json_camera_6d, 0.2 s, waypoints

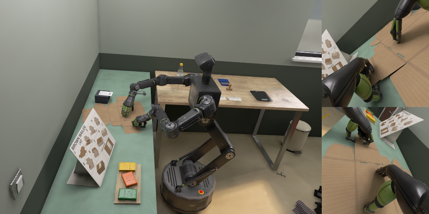R -264 51 2091, -11 87 49, -34 43 -84, 96, tips 15 -11 123, 21 106 124, 4 109 124, -13 107 122, -28 104 102. L -180 160 1945, -30 84 45, 94 18 29, 22, tips 16 -21 106, 17 -73 108, 6 -44 74, -10 -40 66, -22 -39 60. Base. Camera 1130, 9 -86 -50
{"right": {"position": [-0.264, 0.051, 2.091], "rotation": [0.932, 0.261, -0.251, -0.345, 0.428, -0.835], "gripper": 0.096, "thumb": [0.015, -0.011, 0.123], "index": [0.021, 0.106, 0.124], "middle": [0.004, 0.109, 0.124], "ring": [-0.013, 0.107, 0.122], "little": [-0.028, 0.104, 0.102]}, "left": {"position": [-0.180, 0.160, 1.945], "rotation": [-0.167, -0.513, 0.842, 0.940, 0.176, 0.293], "gripper": 0.022, "thumb": [0.016, -0.021, 0.106], "index": [0.017, -0.073, 0.108], "middle": [0.006, -0.044, 0.074], "ring": [-0.010, -0.040, 0.066], "little": [-0.022, -0.039, 0.060]}, "base": [0.000, 0.000, 0.000]}

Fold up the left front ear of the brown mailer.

{"right": {"position": [-0.263, 0.058, 2.097], "rotation": [0.929, 0.261, -0.263, -0.357, 0.436, -0.826], "gripper": 0.088, "thumb": [0.016, -0.007, 0.123], "index": [0.021, 0.106, 0.124], "middle": [0.005, 0.104, 0.126], "ring": [-0.013, 0.107, 0.122], "little": [-0.028, 0.104, 0.102]}, "left": {"position": [-0.188, 0.160, 1.943], "rotation": [-0.165, -0.513, 0.843, 0.940, 0.176, 0.292], "gripper": 0.021, "thumb": [0.016, -0.021, 0.106], "index": [0.017, -0.073, 0.108], "middle": [0.006, -0.043, 0.074], "ring": [-0.010, -0.040, 0.066], "little": [-0.021, -0.039, 0.059]}, "base": [0.000, 0.000, 0.000]}
